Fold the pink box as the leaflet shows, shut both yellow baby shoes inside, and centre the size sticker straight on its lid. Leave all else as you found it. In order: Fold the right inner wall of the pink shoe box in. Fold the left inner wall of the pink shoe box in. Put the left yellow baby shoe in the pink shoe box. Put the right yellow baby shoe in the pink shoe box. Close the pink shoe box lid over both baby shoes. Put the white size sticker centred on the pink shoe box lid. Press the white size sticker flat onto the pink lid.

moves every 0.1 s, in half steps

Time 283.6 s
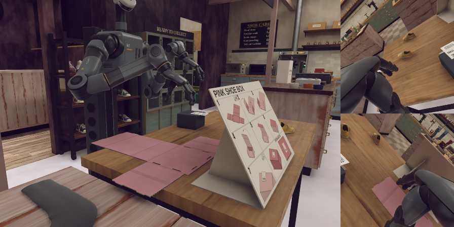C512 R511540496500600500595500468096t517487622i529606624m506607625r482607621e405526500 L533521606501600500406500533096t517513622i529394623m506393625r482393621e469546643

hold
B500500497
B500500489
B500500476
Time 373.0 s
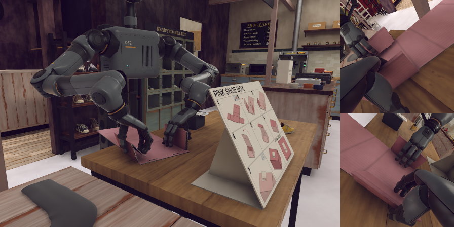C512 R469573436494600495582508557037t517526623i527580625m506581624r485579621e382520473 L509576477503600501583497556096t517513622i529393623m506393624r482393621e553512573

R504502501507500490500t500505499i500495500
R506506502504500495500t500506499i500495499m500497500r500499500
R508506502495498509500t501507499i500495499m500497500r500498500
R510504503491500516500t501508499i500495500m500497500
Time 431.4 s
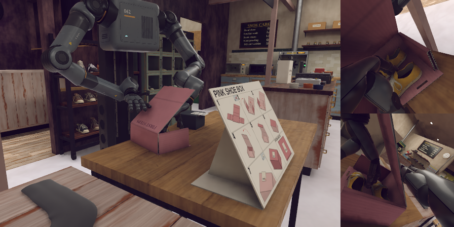C512 R467561494512591461525459412028t558603574i533642597m506653601r478644597e389497482 L503569489498600498584503554096t517513622i529397624m506390625r482393621e536499586

R503504503 L533468509489518522500m500503500
R503506503 L544474512489520522500m500502500
L559480519491526520500
R502506501 L570484525492528518500
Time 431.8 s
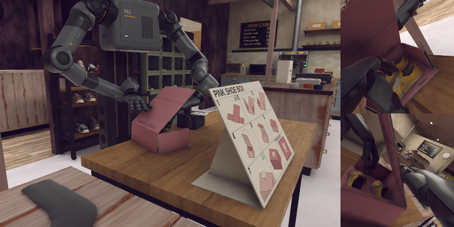C512 R467561495512591461525459412028t558603574i533642597m506653601r478644597e390498483 L511563492482598492590520538096t517513622i529397624m506393625r482393621e541496587

R503506503 L577484533495524515500
R503506503 L581484541497518510500
R503504503 L585486550498514506500
R503504503 L585486555501512504500
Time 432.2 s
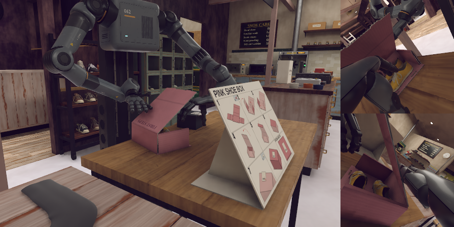C512 R468562495512591461525459412028t558603574i533642597m506653601r478644597e390498483 L526560498473596492593528525096t517513622i529397624m506393625r482393621e545492587

R503506503 L585484555501512504500
R504506501t502500499 L578482550501510504500
R505512504 L550474533501506504500
R510520507 L519464512501504504500
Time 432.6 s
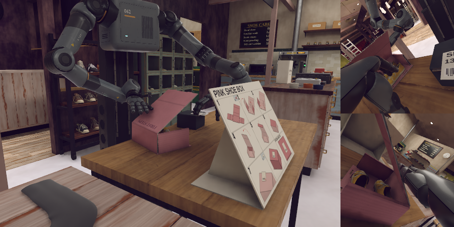C512 R469564496512591461525459412027t558604573i533642597m506653601r478644597e391499484 L543555510469595493593532517096t517513622i529397624m506393625r482393621e549488590

R512524508 L502460501500504506500
R510526507 L501458498499502508500e514486502
R508526507t501499501 L501458498500502506500
R508526507 L503458499500502506500
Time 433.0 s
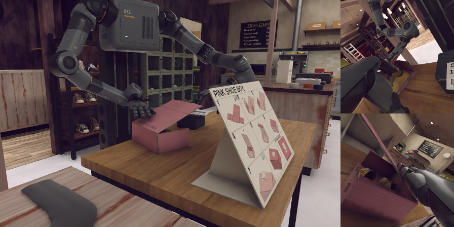C512 R471568498512591461525459412027t559604573i533642597m506653601r478644597e394502487 L544547510465593494592536515096t517513622i529397624m506393625r482393621e552485591

R506526506 L503458499499502508500
R505524504 L502460501499502508500
R503516503 L500476500499502504500
hold
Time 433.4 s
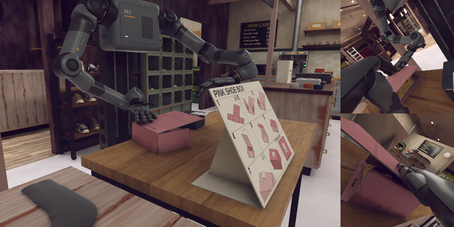C512 R472573499512591461525459412028t558603574i533642597m506653601r478644597e395504489 L544538510460592494590540514096t517513622i529397624m506393625r482393621e553484591

L500500500
hold
L494500498
L459502485500502506500
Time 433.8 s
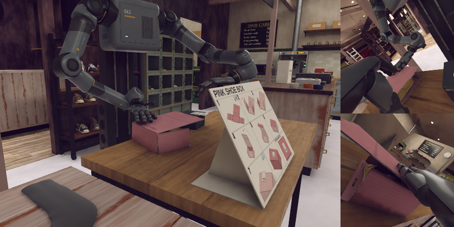C512 R472573499512591461525459412028t558603574i533642597m506653601r478644597e395504489 L543538509460591494590541513096t517513622i529397624m506393625r482393621e553484591

Rt501500500 L419502470499504510500
L400502464498504512500
L400502464498504514500e477522480
Rt499500500 L403502462498504514500
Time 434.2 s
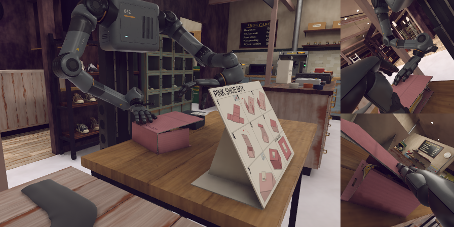C512 R472573499512591461525459412028t559603574i533642597m506653601r478644597e395504489 L521539502451587494586550510096t517513622i529397624m506393625r482393621e549489588

Rt498500500 L405504463498504512500
Rt497501500 L421514470499502510500
Rt495502500 L442526479499502508500
Rt496501500 L470540490498500506500
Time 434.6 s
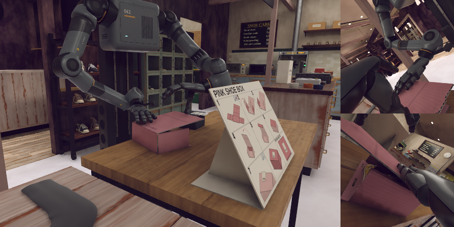C512 R472573499512591461526459412027t556604574i533643596m506653601r478644597e396504489 L506543496445583495583555508096t517513622i529397624m506393625r482393621e542494582

Rt500499500 L492548498498500506500
Rt503499500 L504552501498500512500
L506546500497500516500
Rt501500500 L504528501499500510500
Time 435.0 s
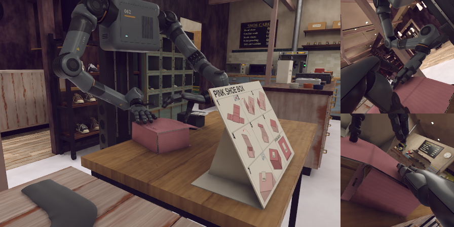C512 R472574499512591461526459412028t558603574i533642597m506653601r478644597e396504489 L506552496438578494578563507096t517512622i529397624m506393625r482393621e537496576

hold
Lt500501500
hold
hold
Lt501502499
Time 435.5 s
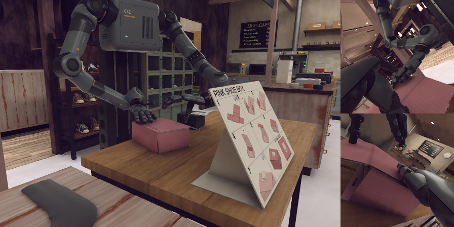C512 R472573499512591461526459412028t558603574i533642597m506653601r478644597e396504489 L506552496438578494578562507096t516512622i529397624m506393625r482393621e537496575

R497494497
R479476481505496504500e479474468
R463460465511492506500e455450443
R457464457518486510500e445432436
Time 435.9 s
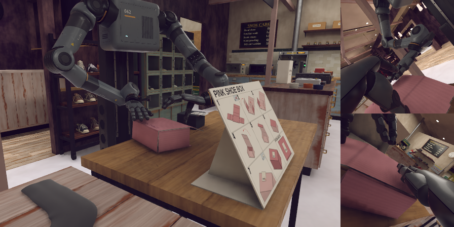C512 R467568494511594466531465412028t558603574i533642597m506653601r478644597e391498483 L506552496438578494578563507096t517513622i529396624m506393625r482393621e537496575

R458476455525482514500
R460482455527480515500
R464482457525478512500
R464482457525478512500
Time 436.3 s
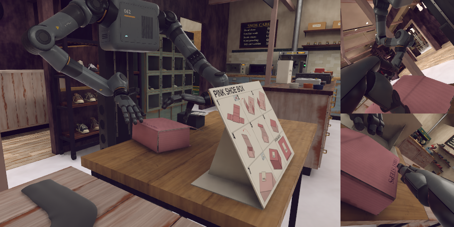C512 R458564485504599486547486413028t558603574i533642597m506653601r478644597e379480471 L506552496438578494578562507096t517513622i529396624m506393625r482393621e537496575

R462482454527480513500
R462484454527480515500e470396469 Lt500501499
R466490455525482514500 Lt500502499
R479508460520486511500 Lt500503498
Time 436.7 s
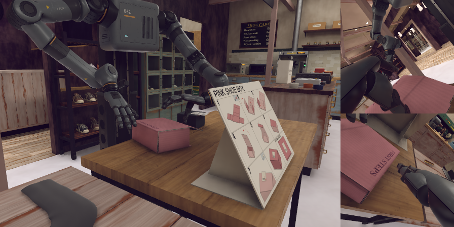C512 R450562476494600505560508420028t558603574i533642597m506653601r478644597e372459465 L506552496438578494578562507096t517513621i529396624m506393625r482393621e537496575

R493528464513490506500 Lt499505498
R506548468
R516556476 Lt499503498
R520546490
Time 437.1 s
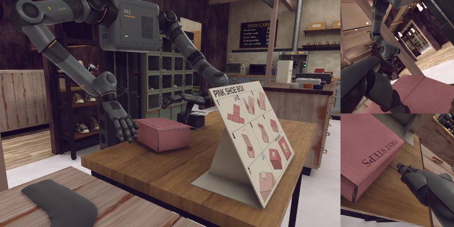C512 R451571471492599509562512422028t558603574i533642597m506653601r478644597e374461464 L506552496438578494578563507096t517515620i529396624m506393625r482393621e537496576

R521528500500500500500 L503502499
R522514511
R519506512
R512502508
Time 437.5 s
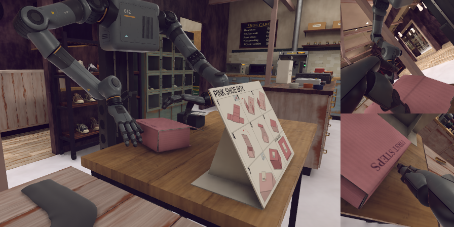C512 R455575473492599509562512423028t558603574i533642597m506653601r478644597e378467464 L506553496438578494578563507096t517514620i529396624m506393625r482393621e537496575

hold
hold
L501502498
L495514496500498494500
L489526494500498487500
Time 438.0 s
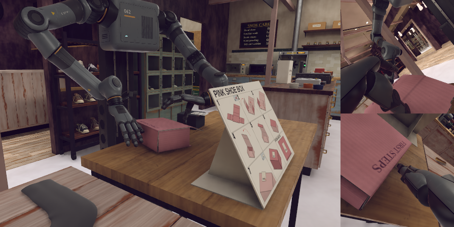C512 R456575473492599509562512422028t558603574i533642597m506653601r478644597e378467464 L505554496439579494579561508096t518514620i529396624m506393625r482393621e537496575

L488528492500500494500t498503499
L489522490500500506500
L487518487499500510500
L485516487
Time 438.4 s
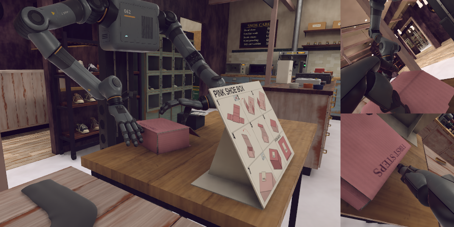C512 R456575473492599509562512422028t558603574i533642597m506653601r478644597e378467464 L503558494439579494579561508096t517516619i529396624m506393625r482393621e534497572

L483510488
L482506490t498500500
L485504489
Rt501500500 L489502490
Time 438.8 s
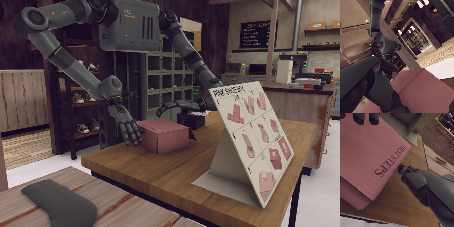C512 R455575473492599509562512422027t555604574i533642597m506653601r478644597e378467464 L500559492439579494578561508096t517519618i529396624m506393625r482393621e532497569

Rt501500500 L492502493
Rt503499500
Rt505498500 Lt497497501
Rt506498500
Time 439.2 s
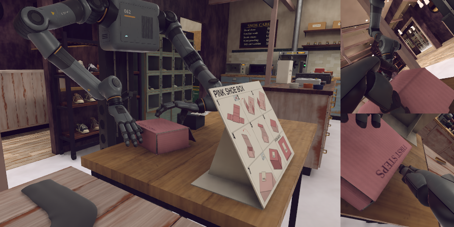C512 R455575473493599509562512422027t554605574i533642597m506653601r478644597e378467464 L499560491439579494578561508096t517520618i529396624m506393625r482393621e531497569

Rt507498500
L499500496499502502500
Rt507497500 L500498494
Rt507497500 L498496493
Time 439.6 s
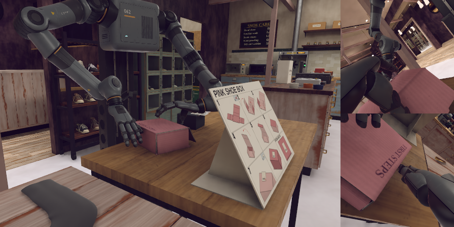C512 R455575473493599509561512422027t555604574i533642597m506653601r478644597e378467464 L499560491439579495578562508096t517520618i529396624m506393625r482393621e531496568

Rt508497500 L494496492498502499500
Rt507498500 L494492494499502497500e507494498
L493488496
Rt509497499 L495488496498500499500t497495502
